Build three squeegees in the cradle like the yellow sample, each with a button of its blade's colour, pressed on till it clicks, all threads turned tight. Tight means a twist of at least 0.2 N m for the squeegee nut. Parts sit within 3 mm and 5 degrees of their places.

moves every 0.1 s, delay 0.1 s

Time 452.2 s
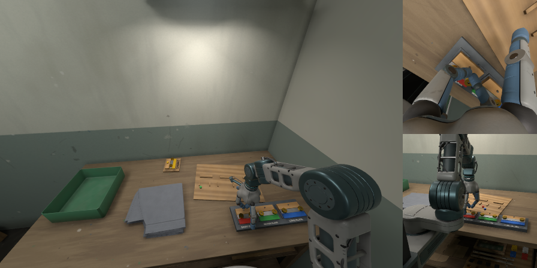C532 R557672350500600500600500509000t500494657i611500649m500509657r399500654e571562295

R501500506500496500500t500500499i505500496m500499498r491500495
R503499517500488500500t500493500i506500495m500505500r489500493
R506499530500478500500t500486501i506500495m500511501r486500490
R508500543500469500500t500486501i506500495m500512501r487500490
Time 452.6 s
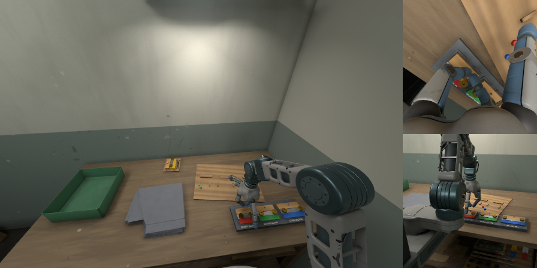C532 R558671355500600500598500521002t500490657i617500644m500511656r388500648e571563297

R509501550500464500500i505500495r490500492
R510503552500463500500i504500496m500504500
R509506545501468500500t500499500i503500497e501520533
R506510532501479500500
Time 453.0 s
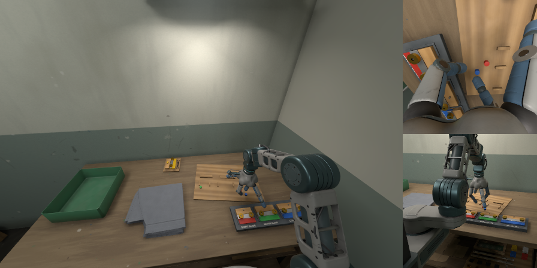C532 R563673377500600499571501570024t500478658i623500639m500522657r376500638e571571316

R503509518501489500500t500501500m500499500
R501505508
R500501502501499499500
hold
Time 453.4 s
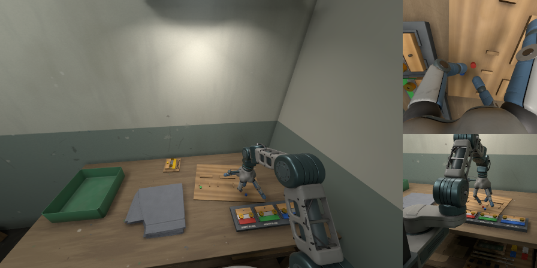C532 R564676382500600500564501577023t500479658i624500638m500521657r376500638e571574320

hold
R499506503t500504500m500496500
R498512507t500507497i498500502m500490496r501500501
R498516506t500504500i500500501m500496500r501500500
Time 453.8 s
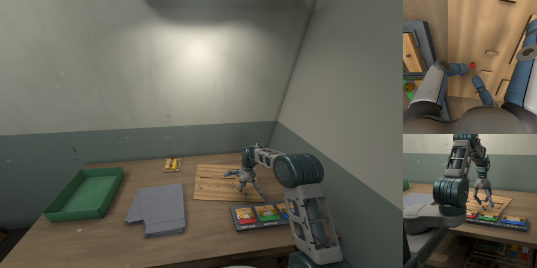C532 R563678384500600500564500577016t500482657i624500638m500517657r376500638e570576323

R499515503t500508496i498500502m500488494r502500501
R500511500t500498501i501500499m500503501r499500499
R500508500t500506497i498500502m500490495r502500502
Rt500496502i501500499m500506503r499500499
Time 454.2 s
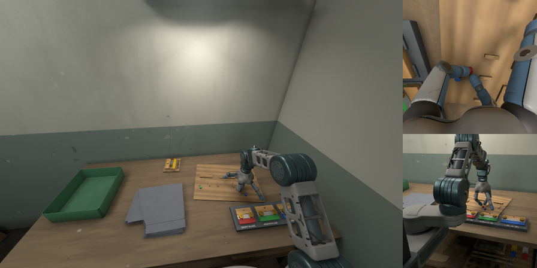C532 R563683385500600500564500577007t500486656i623500639m500512654r377500638e570578325

Rt500503498i498500502m500496498r502500502
Rt500507496i496500503m500490494r506500505
Rt500510495i493500506m500486492
Rt500506497i493500505m500490495r507500505
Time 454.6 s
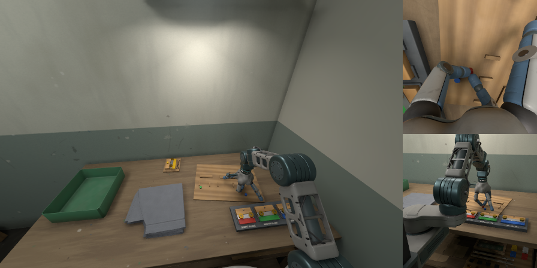C532 R563683385500600500564500577000t500491653i619500642m500506651r381500643e570578325

Rt500496504i505500496m500506506r495500495
Rm500507506r493500494
R501500501t500498504m500504505
Rt500502501m500499502
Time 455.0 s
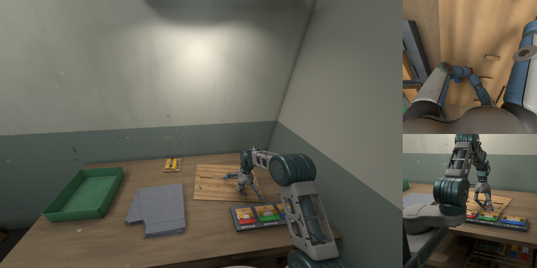C532 R563683385500600500564500577004t500488656i622500640m500511656r378500639e570578325

R500500500t500504501m500496501
Rt500505500m500495500
Rt500505500
Rt500504498i499500500m500494497r501500502
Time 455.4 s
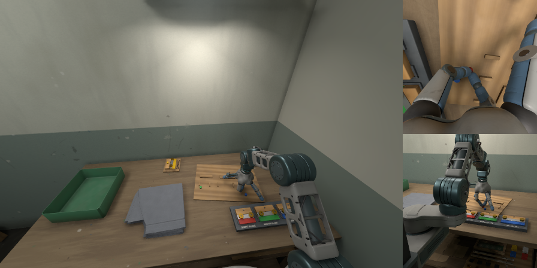C532 R563683385500600500564500577000t500492658i624500638m500508658r376500638e570578325

Rt500506497i496500504m500490495r505500504
Ri493500506r507500506
Rt500506497i493500505r507500506
Ri493500505r507500505
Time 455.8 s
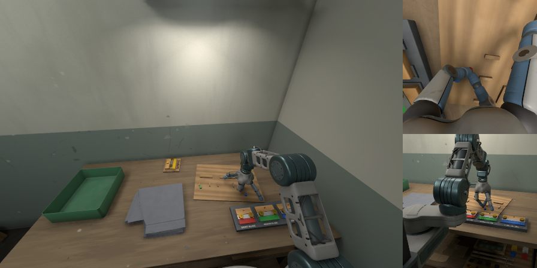C532 R563683385500600500564500577000t500492658i618500643m500507658r382500643e570578325

R500502500i493500505r507500505
Ri493500505r507500505
Ri493500505r507500505
Ri493500505r507500505
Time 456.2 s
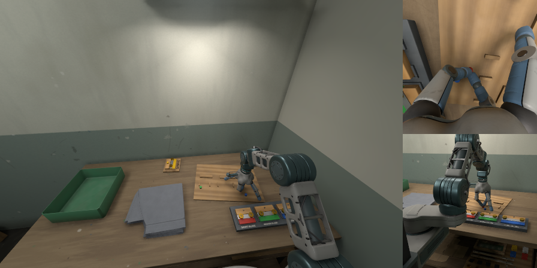C532 R563683385500600500564500577000t500492658i610500649m500507658r390500649e570578325

Ri493500504r507500504
hold
hold
Rt500511494i501500500m500483490r499500500
Rt500517489m500473482r499500499
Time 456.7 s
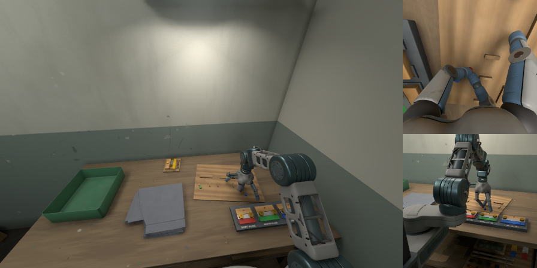C532 R563683385500600500564500577000t500493658i604500653m500507658r396500653e570578325

R500501500t500522486i498500501m500468476r502500501
Rt500522485i498500501
R500498500i498500501r505500503
R500495500i497500502r505500502
R500491500i496500502r504500502
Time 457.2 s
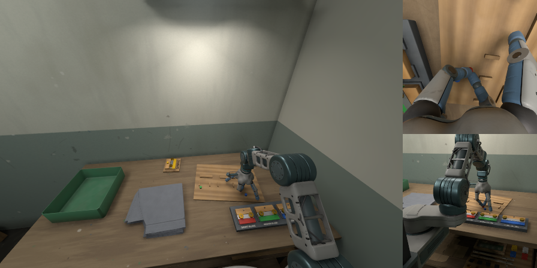C532 R563682385500600500564500577000t500493657i602500654m500507658r400500655e570577325

R500489499
R500492500i499500500m500467475
R500497500i499500500
hold
